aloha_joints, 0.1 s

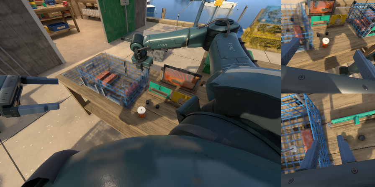R joints 104 60 -112 101 -107 86 111, 488 -394 267, 14 -36 -92, -94 -35 -1, 36. L joints 48 31 -28 106 -76 82 -40, 424 40 406, -11 -89 -44, -99 13 -2, 110. Torso joints 446. Base. Head -38 48. Camera 91 -49 632, 53 -41 -74, -62 -79 0
[0.843, 0.533, -0.493, 1.856, -1.319, 1.434, -0.691, 1.00, 1.814, 1.051, -1.957, 1.762, -1.864, 1.508, 1.942, 0.33, 0.446, 0.000, 0.000, 0.000, -0.663, 0.837]

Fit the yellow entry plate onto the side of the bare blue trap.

[0.844, 0.533, -0.494, 1.857, -1.320, 1.434, -0.690, 1.00, 1.832, 1.261, -1.962, 1.936, -1.902, 1.526, 1.907, 0.33, 0.446, 0.000, 0.000, 0.000, -0.663, 0.837]
